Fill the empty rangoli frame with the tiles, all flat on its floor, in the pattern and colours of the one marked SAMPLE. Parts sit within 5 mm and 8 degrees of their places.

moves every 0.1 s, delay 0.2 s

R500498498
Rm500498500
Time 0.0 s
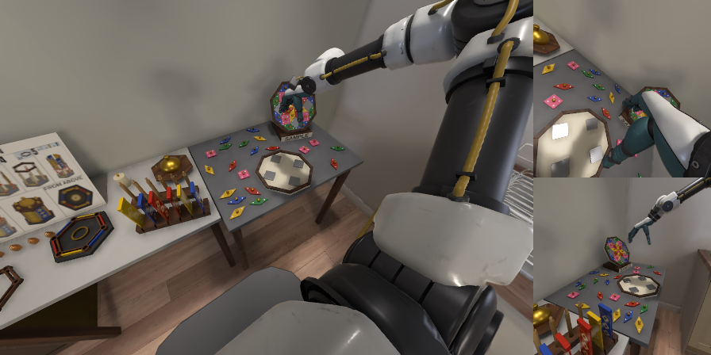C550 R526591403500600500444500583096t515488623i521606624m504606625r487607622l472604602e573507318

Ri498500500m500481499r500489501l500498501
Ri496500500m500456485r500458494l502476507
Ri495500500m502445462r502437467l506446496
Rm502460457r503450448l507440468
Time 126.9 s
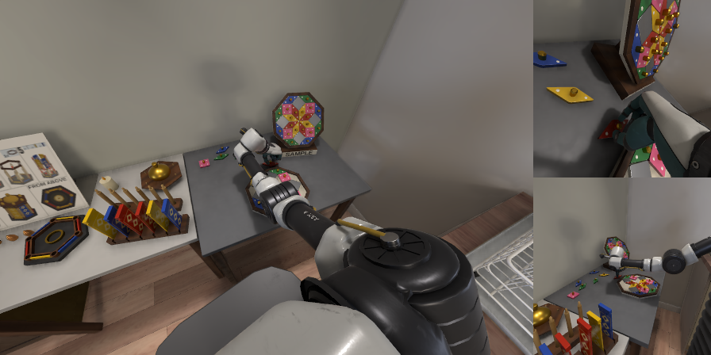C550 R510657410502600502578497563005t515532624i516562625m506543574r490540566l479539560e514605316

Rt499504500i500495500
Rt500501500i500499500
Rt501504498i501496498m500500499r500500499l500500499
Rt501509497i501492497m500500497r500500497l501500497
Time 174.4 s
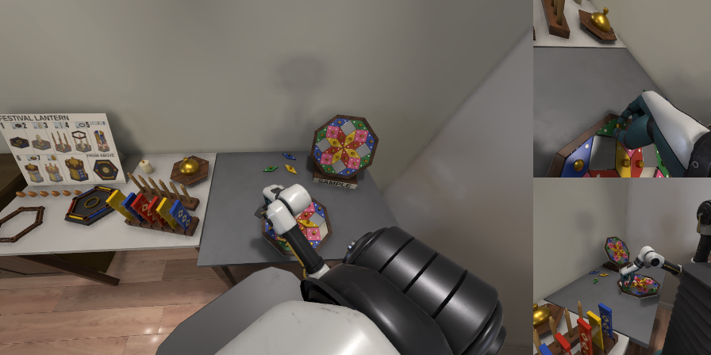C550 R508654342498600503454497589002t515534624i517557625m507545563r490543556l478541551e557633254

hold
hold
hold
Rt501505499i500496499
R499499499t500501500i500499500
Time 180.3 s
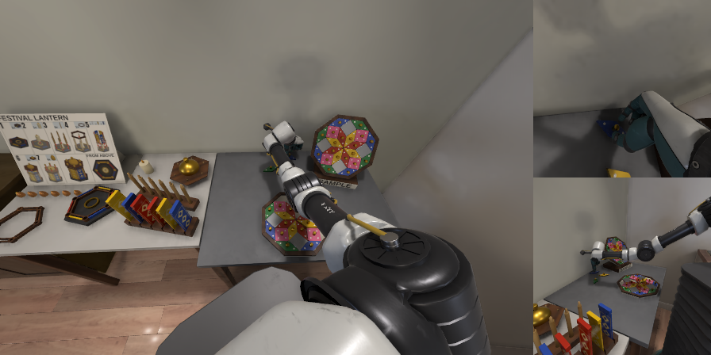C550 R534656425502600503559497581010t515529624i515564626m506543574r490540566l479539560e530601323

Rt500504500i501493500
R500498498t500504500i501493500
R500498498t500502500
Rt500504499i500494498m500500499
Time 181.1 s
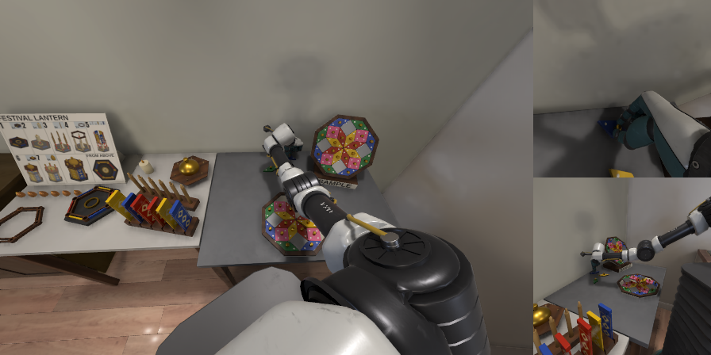C550 R534657425502600503559497581001t515533624i516556626m506544572r490540563l479539558e529601323

Rm500500497r500500497l501500497
Rt501510497i501489496m500500497r500500497l500500498
Rm500500497r500500497l500500498
R501497498
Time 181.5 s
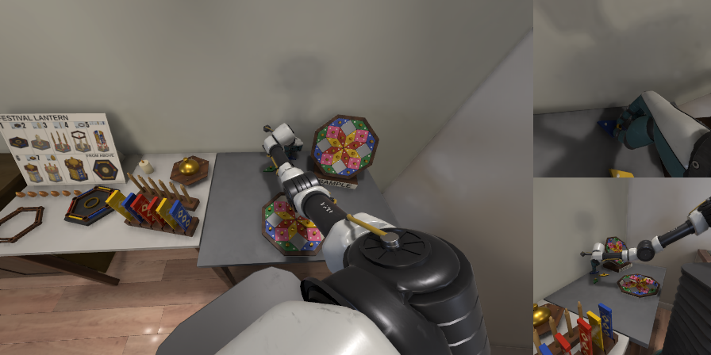C550 R534657425502600503559497581001t515534624i516556626m506544568r490540560l479539554e529601323

Rm500500497r500501498l500501498
hold
hold
R500494498t502510497m500501498r499501499l500501499
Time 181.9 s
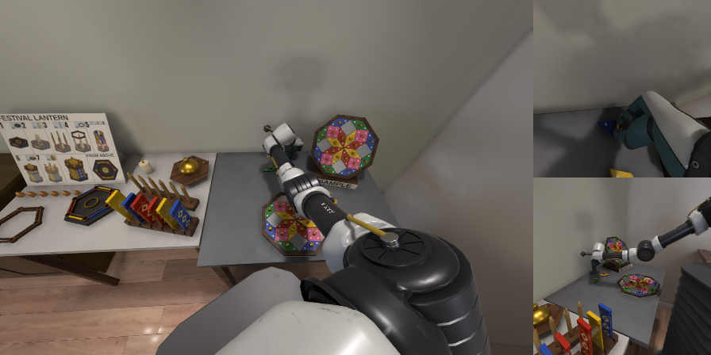C550 R534657425502600503559497581001t515533624i516556626m506544565r490541558l479540552e529602323

R500489498
R500482498
R500477497r500501499l500501499
R498474491500497500500
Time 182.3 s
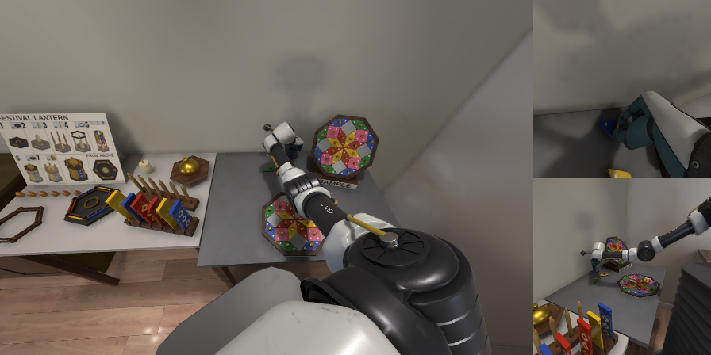C550 R535654424502600503559497581002t515533624i516556626m506545563r490541557l478541551e530602322

R496475482500494500500
R495480471500490500500
R494485464500487500500
R492491455499484500500
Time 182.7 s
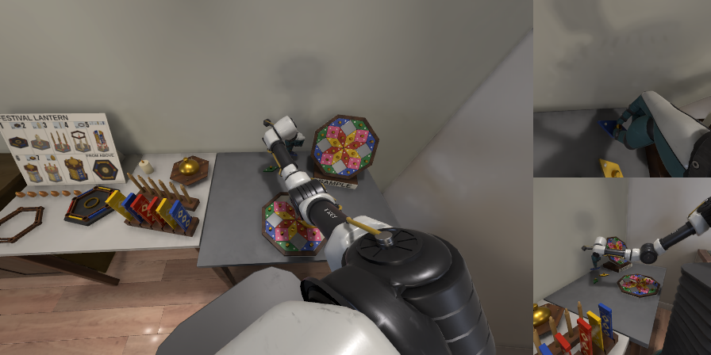C550 R533645418502600503553496585002t515533624i516556626m506545563r490542556l478542551e537609317

R490495450499482500500
R490497446499480500500
R490498445500480500500
R489499445500480500500
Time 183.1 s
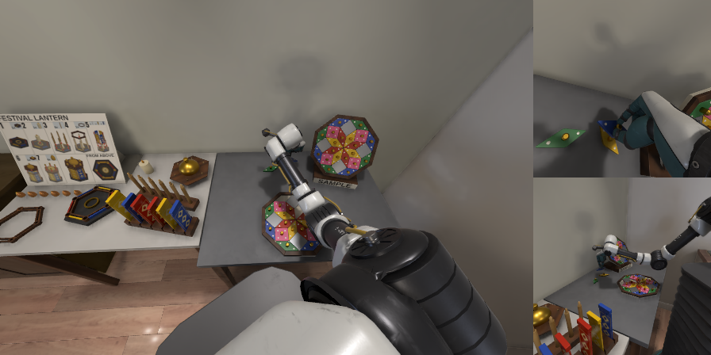C550 R530643400501600503531496595002t515533624i516556626m506545563r490542556l478542551e550620303

R489499445499480500500
R489499446499479500500
R490499446499479501500
R490501449499481501500
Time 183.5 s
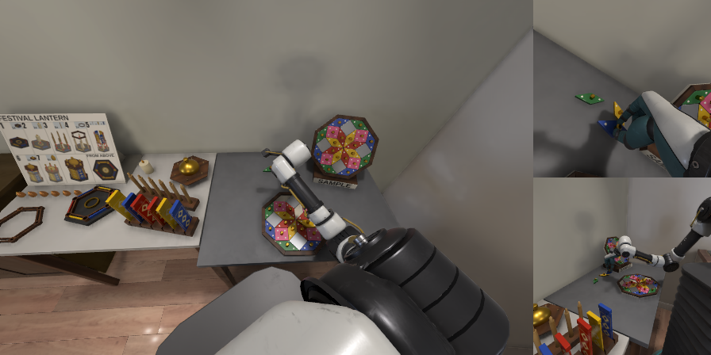C550 R526643376501600504500496600002t515533624i516556626m506545563r490542556l478542551e566624288

R491503453499483501500
R492507463500486500500
R494511474500490500500
R496514485500494500500
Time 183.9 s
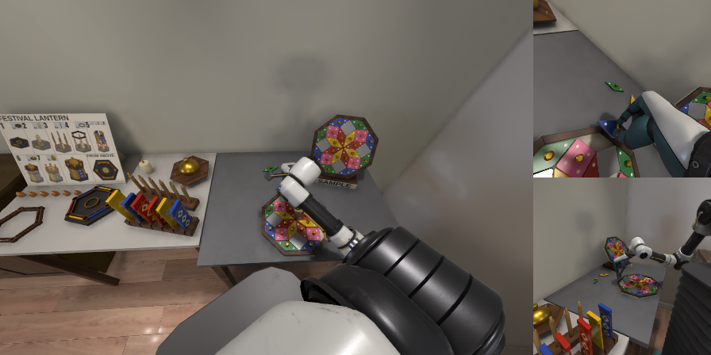C550 R523645359500600504478496597002t515533624i516556626m506545563r490542556l478542551e578622276

R498514494
R498509499
hold
hold
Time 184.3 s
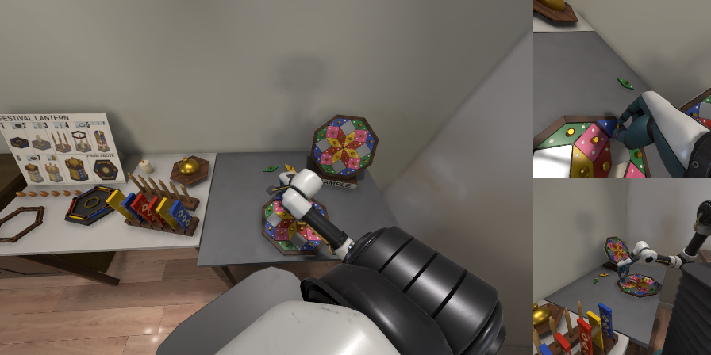C550 R522650356499600503475497597002t515533624i516556626m506545563r490542556l478542551e578623271

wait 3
R499499501
R498500501
hold
hold
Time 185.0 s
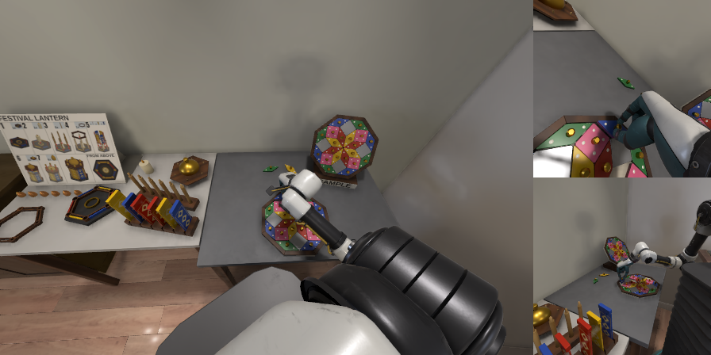C550 R522650357499600503475496597002t515533624i516556626m506545563r490542556l478542551e578624271

R499498500
hold
R499499500
R499501499
R499503499
R499506499
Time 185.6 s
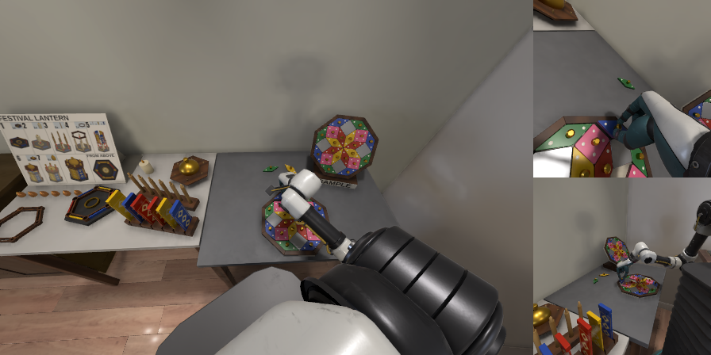C550 R522650357499600503475496597002t515533624i516556626m506545563r490542556l478542551e577624271

R499508500
R499507500
R499505500
hold
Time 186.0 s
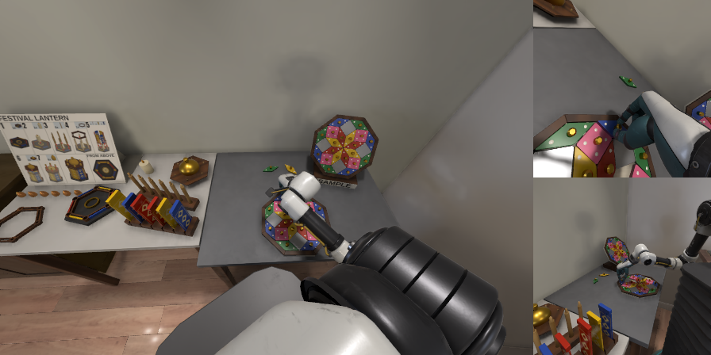C550 R522654357499600503475496597002t515533624i516556626m506545563r490542556l478542551e576625269

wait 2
Rt501506498i501494498r500501500
Rt500501500i500499500r500501500
Rt500498500i500502500r500499500
R499498500t500496500i499504500r500499500
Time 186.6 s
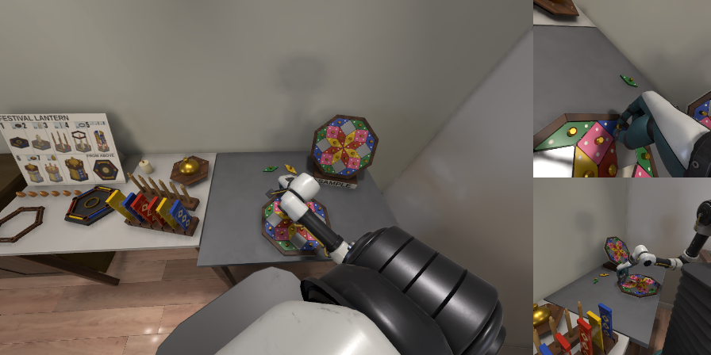C550 R522654357499600503475496597003t515533624i516556626m506545563r490543556l478542551e576625269

R499495500t500493500i499510499m500500502r500499501l500499501
R499491500t500490500i499513499m500499505r500498503
R499486499t500495500i499510500m500499504r500499506l501498505
R498482500t500499500i500504500m500498505l501499504
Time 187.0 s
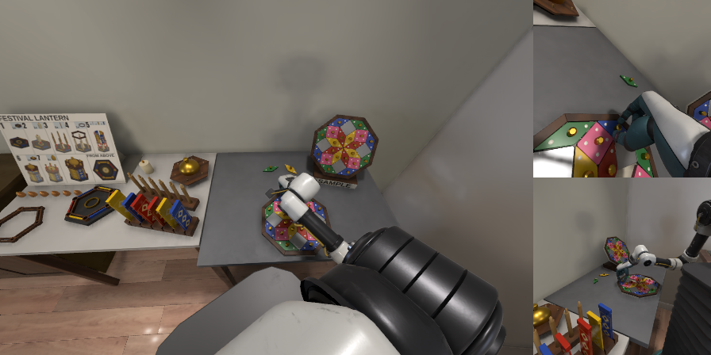C550 R522653357499600503475496597014t515525625i515565625m506544566r490541557l478541551e576625270

R493478503500498500500m500498504r500500503l501499506
R486477506500495500500m500499504r500500502
R477478511500491500500r500500502l500499503
R470481515500488500500m500501502r500500502
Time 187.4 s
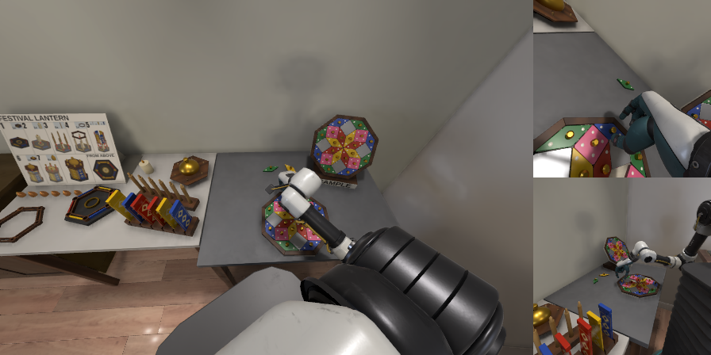C550 R521646358499600503473496596017t515524625i515570626m506542571r490540562l479540557e575624274

R464489518499485500500r500500502l500500501
R460495519500483500500m500501502r500500502
R458498520500483500500
R459498520500484500500
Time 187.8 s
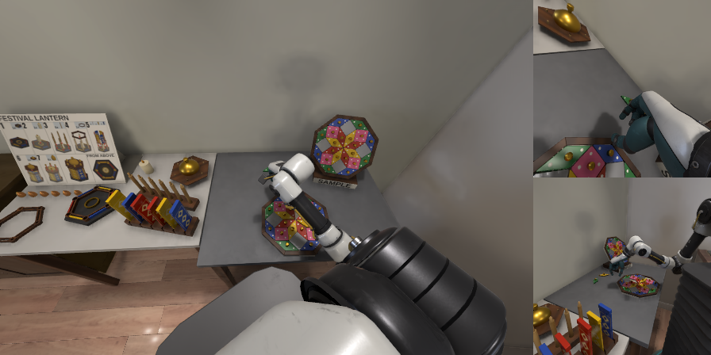C550 R509641364499600502456497590017t515524625i515570626m506543573r490540565l478539559e559628283

R462498518500484500500
R466498516501486500500
R474498512501489500500
R481498509501492500500
